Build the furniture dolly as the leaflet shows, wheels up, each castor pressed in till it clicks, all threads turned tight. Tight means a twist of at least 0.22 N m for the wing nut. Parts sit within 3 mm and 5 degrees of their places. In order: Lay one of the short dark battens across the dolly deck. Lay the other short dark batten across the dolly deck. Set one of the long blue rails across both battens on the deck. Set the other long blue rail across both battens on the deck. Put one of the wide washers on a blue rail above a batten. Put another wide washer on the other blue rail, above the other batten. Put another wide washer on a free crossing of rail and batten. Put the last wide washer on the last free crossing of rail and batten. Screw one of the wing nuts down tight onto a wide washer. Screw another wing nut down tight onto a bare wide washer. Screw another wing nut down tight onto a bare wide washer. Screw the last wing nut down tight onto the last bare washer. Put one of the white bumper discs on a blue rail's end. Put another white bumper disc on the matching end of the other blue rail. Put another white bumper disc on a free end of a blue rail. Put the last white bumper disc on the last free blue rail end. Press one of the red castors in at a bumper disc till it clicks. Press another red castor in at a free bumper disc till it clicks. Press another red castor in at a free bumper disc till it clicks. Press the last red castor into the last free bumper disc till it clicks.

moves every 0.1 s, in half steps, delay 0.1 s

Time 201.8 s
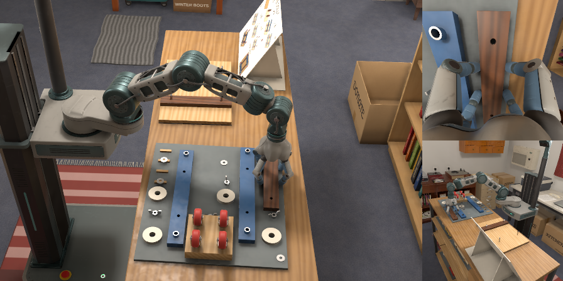C542 R560823569500600499567499425071t500455658i546500657m500545657r450500657e493738589

Rt500501500i499500500m500499500r501500500
Rt500510497i486500496m500488497r514500497
Rt500520494i473500491m500477492r527500493
Rt500524492i465500487m500468488r534500489
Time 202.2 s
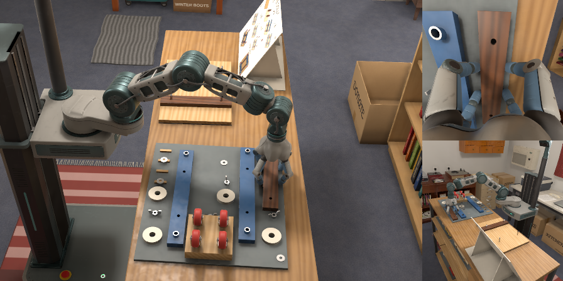C542 R560823569500600499567499425067t500456657i544500657m500542657r453500657e493738589

Rm500469488r531500490
hold
hold
R500486500i467499487
R498466503502498501500
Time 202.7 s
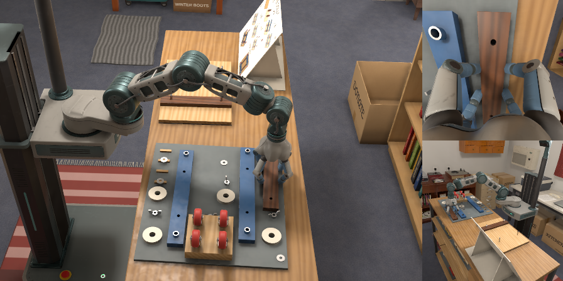C542 R560822569500600499567499425065t500457657i543500657m500541657r455500656e493737589

R491442518500494500500
R481426538500488500500
R471412564500480500500
R463410581500474500500
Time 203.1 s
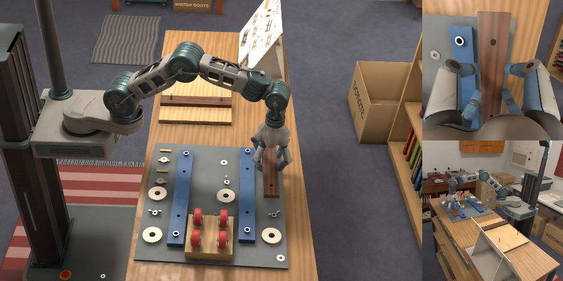C542 R556807577501600500573499432065t500457657i543500657m500541657r455500656e487728594

R456418595499468502500e444440543
R450432604501466503500i467499487m501470488r529499490e443448544
R446456610501464503500i467499487m501470488r529499490e443456549
R444476621502460501500i467499487m501470488r529499490
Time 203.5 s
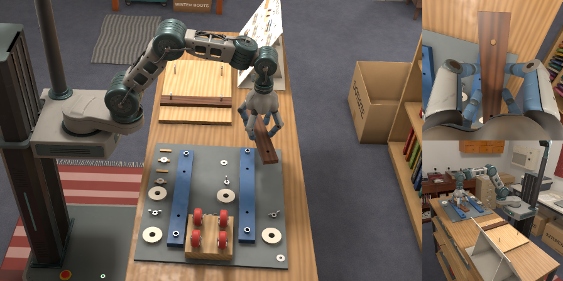C542 R546792598501600500587499451065t500457657i543500657m500541657r455500656e475716604

R444490625502460501500i467499487m502470488r529499490
R444498621500460500500i467499487m502470488r529499490
R443502623499460502500i467498487m502470488r529499490
R443502623501460503500i467498487m502470488r529499490
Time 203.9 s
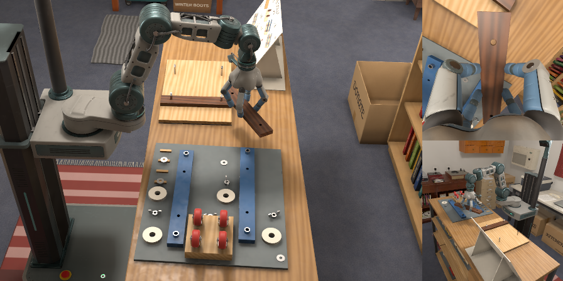C542 R534791625501600499598499479065t500457657i543500657m500541657r455500656e464711614

R443502623502460501500i467498487m502469488r529499490
R444502621502460501500i467498487m502469488r529498490
R443502623500460500500i467498487m502470488r529498490
R443502623500460500500i467498487m502470488r529498490
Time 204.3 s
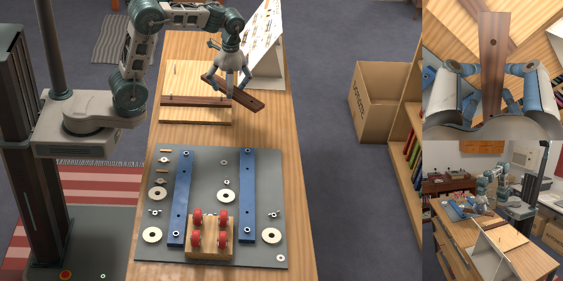C542 R522791651501600500600499509065t500457657i543500657m500541657r455500656e457709623

R444502621502460501500i467498487m503470488r529498490
R444504621502460501500i467498487m503470488r529498490
R444512621500460500500i467498487m503470488r529498490
R444520621500460500500i467498487m503470488r529498490
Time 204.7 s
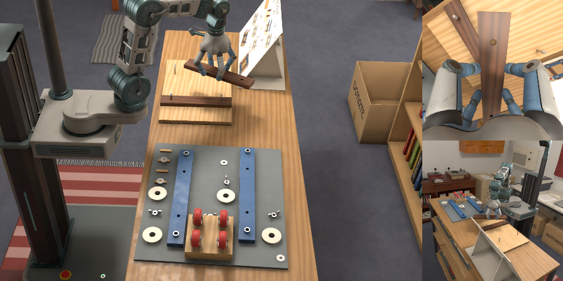C542 R510792677501600500592499538065t500457657i543500657m500541657r455500656e455709633

R446530618500462500500i467498487m503470488r529498490
R448540614502462501500i467498487m503470488r529498490
R451548606502464501500i467498487m503470488r529498490
R456550595500470500500i467498487m503470488r529498490
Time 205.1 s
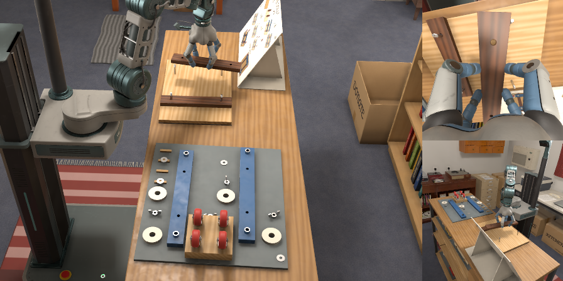C542 R498800701500600500578500562065t500457657i543500657m500541657r455500656e456712648

R468540569501478498500i467498487m503470488r529498490
R480528542503486499500i466497487m503470488r529498490
R492512516i466497487m503470488r529498490
R498504503500498500500i466497487m503470488r529498490
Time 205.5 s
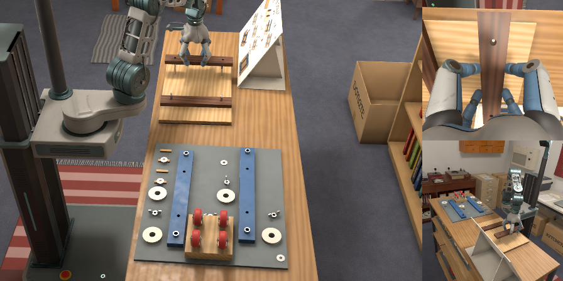C542 R493806712500600500570500571065t500457657i543500657m500541657r455500656e456714656

Ri466497487m503470488r529498491
Ri466497487m503470488r529497491
Ri467497487m504470488r529497491
Ri467497487m504470488r529497490
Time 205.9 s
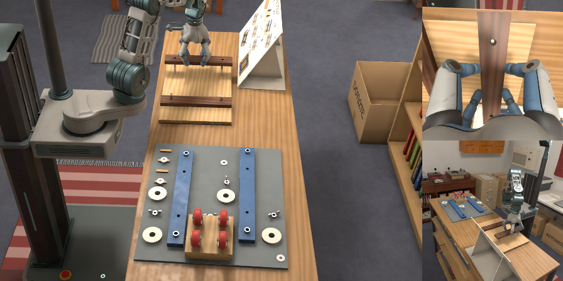C542 R493806712500600500570500571065t500457657i543500657m500541657r455500657e456714656

Ri466497487m504470488r529497490
R501500498i466497487m504470488r529497491
Ri466497487m504470488r529497491
Ri467497487m504470488r528497491
Ri467497487m504470488r528497490
Ri466497487m504470488r528497491
Ri466497487m504470488r528497491
Ri466497487m504470488r528497491
Ri467497487m504470488r528497491
Ri467497487m504470488r528497491
Ri466497487m504471488r528497491
Ri466497487m504471488r528497491
Ri466497487m504471488r528497491
R501506498i467497487m504471488r528497491
R499514497501502498500i467497487m504471488r528497491
R498518499i466497487m504471488r528497491
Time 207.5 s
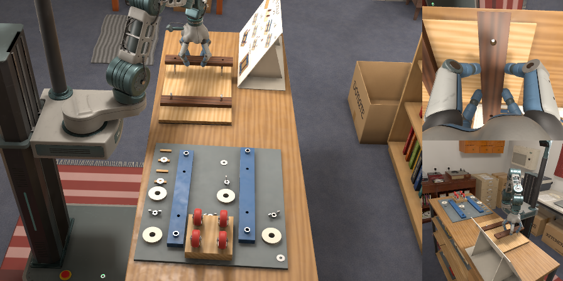C542 R494807712501600500571499571065t500457657i543500657m500541657r455500657e456714656

R498518499i466497487m505471488r528497491
R500520500i467497487m505471488r528497491
R500518500i467496487m505471488r527497491
R500514500i466496487m505471489r527497491
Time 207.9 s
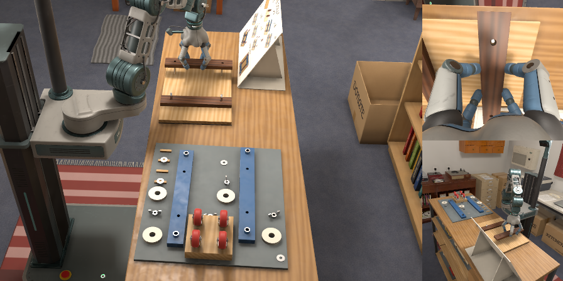C542 R493810712501600501571499571064t500457657i543500657m500541657r455500657e457715657

Ri466496487m505471489r527496491
Ri466496486m505471488r527496491
Ri466496487m505471489r527496491
R501502498i467496487m505471489r527496491
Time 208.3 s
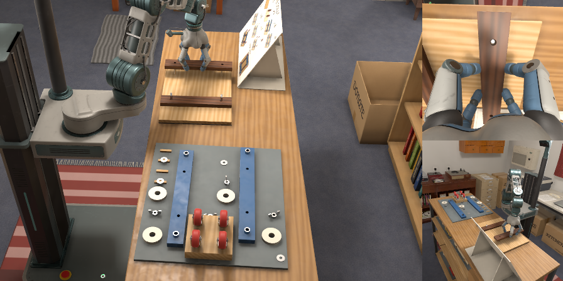C542 R493811712501600500571499571064t500457657i543500657m500541657r455500657e457715657

Ri467496487m505471489r527496491
Ri466496486m505471488r527496491
Ri466496486m505471488r527496491
Ri466496486m505471488r527496491
R500508500i467496487m505472489r527496491
R500518500i467496487m505472489r527496491
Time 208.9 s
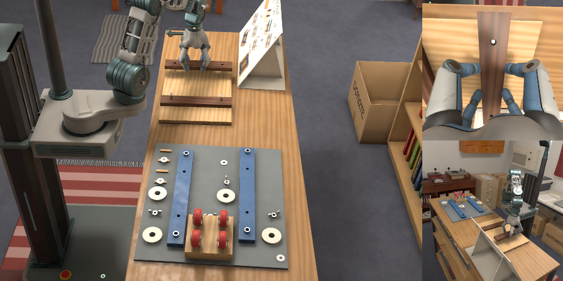C542 R493812712501600501571499571065t500457657i543500657m500541657r455500657e457715657

R500532500i466496486m505472488r527496491
R500544500t500521493i467496487m505472489r527496491
R500556500t500522493m500469488r531500489
R501560498
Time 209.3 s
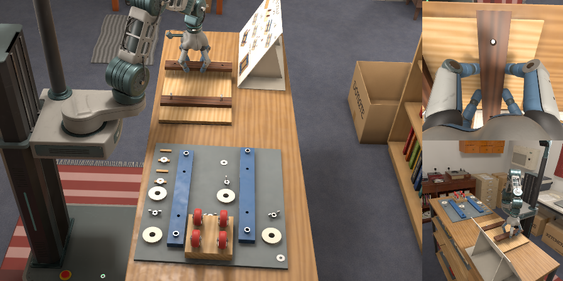C542 R493814712502600502571498570064t500457656i542500656m500540656r455500656e458716659

R501556498
hold
R501528498t500515495i472500489r523500492
Rt500503499i489500496m500488495r511500496
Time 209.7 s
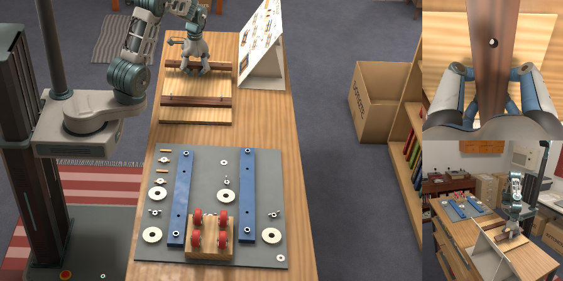C542 R494822712501600501571499570027t500476651i522500650m500522651r473500651e460718661

R498496496500498500500m500491496
Ri494500498m500492497r509500497
Ri497500499m500496499r504500499
Rt500500499i500500499m500501500r499500500
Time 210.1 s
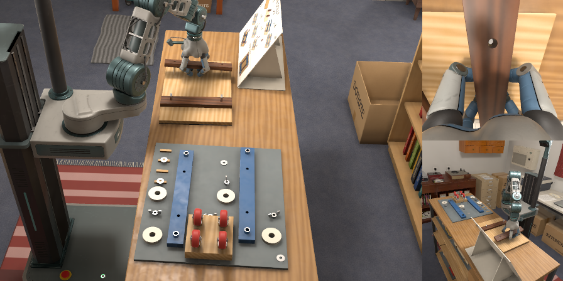C542 R493821712501600501571499570028t500476651i522500651m500523651r473500652e460718661

R498498499t500498500i502500500m500502500r498500500
Rt500496501i504500500m500504500r496500500
R500500500t500496501i504500500
hold
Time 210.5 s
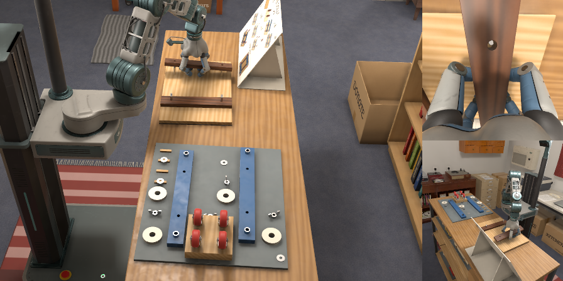C542 R493821712501600501571499571035t500473651i526500651m500527651r468500652e460717660

Rm500501500
hold
hold
hold
hold
Rm500500499
Rr501500499
hold
hold
hold
hold
hold
hold
hold
Rm500499501
hold
hold
hold
Ri499500500
hold
Rm500500499
hold
Rr501500500
hold
hold
hold
Rm500499500
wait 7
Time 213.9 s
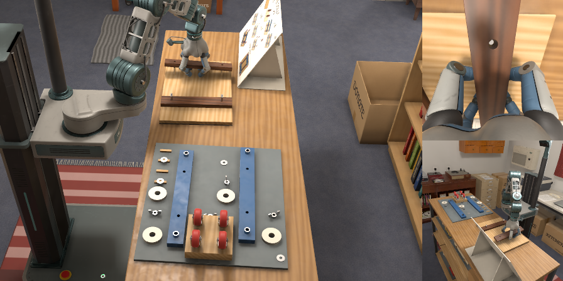C542 R493821712501600501571499571037t500472652i527500651m500528651r468500652e460718661

hold
Ri500500499
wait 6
Ri500500501
hold
hold
Rt500490502i510500502m500511502r491500502
Rt500484505i517500505m500520505r482500505
Rt500483504i518500505m500525505r478500505
Rt500488503i514500504m500515504r485500504
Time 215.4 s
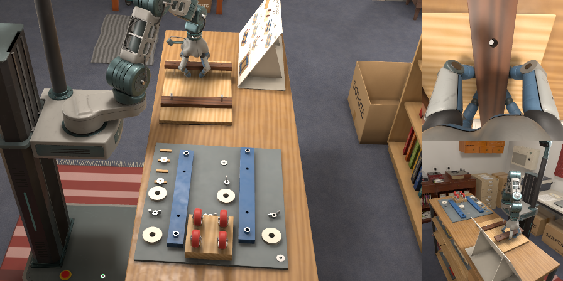C542 R493821712501600501571499571062t500459655i539500654m500540655r456500655e460717661

Rt500492502m500506502r497500501
Rt500495501i505500501
Rt500497501
Rt500499500
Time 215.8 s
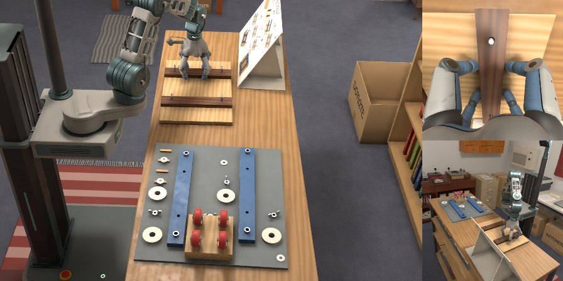C542 R493821712501600501571499571083t500448658i550500657m500551658r449500657e459717661

Rt500501500
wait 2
R500486500t500494500i507500500m500506500r494500500
R501468498t500493500
R504454483500504500500t500495500r495500500
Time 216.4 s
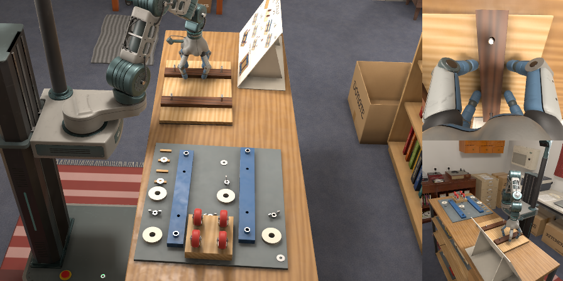C542 R493817712501600501571499571091t500444658i554500657m500554658r446500657e459716659

R508448462500510500500t500499500
R515456424500522500500
R519468391500532500500
R520478373499536502500e485476400
